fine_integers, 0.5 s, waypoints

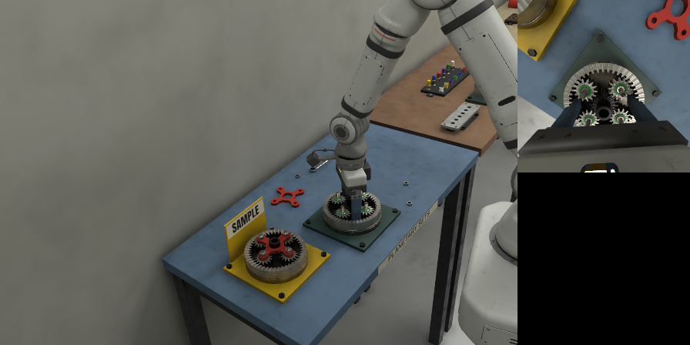R 457 -81 46, -1 0 -100, 53 -85 -1, 85. Base. Camera 143 881 814, 42 -73 -54, -89 -44 -11
45709,-8081,4616,-30135,-8725,119,8528,0,0,0

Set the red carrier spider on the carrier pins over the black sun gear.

46005,-8106,8651,-30158,-8713,124,8528,-1,0,-3
